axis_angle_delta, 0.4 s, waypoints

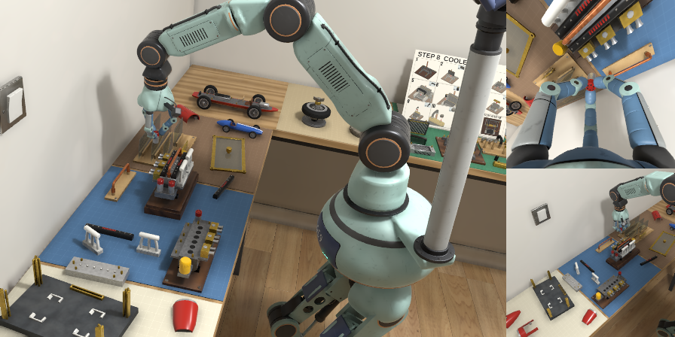R 492 -295 169, -5 -14 -99, 100 3 -5, 11, tips 0 -14 146, 12 7 146, -11 7 146. Base. Camera 589 962 851, -25 -81 -52, -97 21 14

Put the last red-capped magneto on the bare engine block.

position: -6.0 13.1 1.7; rotation: 0.04 -0.01 -1.00 20.5; gripper: 0.0; thumb: 0.0 1.4 -0.7; index: -1.7 -1.0 -1.1; middle: 1.7 -1.0 -1.0
base: 0.0 0.0 0.0
